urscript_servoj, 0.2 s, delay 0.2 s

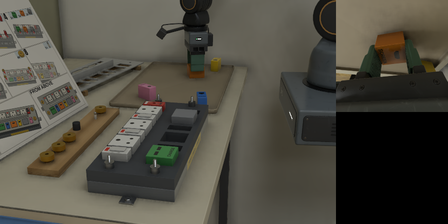R joints 32 29 114 0 37 -45, 413 -217 39, 0 1 -100, 22 -98 -1, 44. Torso joints 475. Base. Camera 345 1098 381, 11 -93 -35, -99 -11 -1
servoj([0.5532, 0.5104, 1.9891, 0.0060, 0.6467, -0.7792])
rq_move(136)
set_torso([0.475])
set_base([0.000, 0.000, 0.0000])

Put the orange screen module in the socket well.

servoj([0.5336, 0.3835, 1.9906, 0.0046, 0.7707, -0.7711])
rq_move(163)
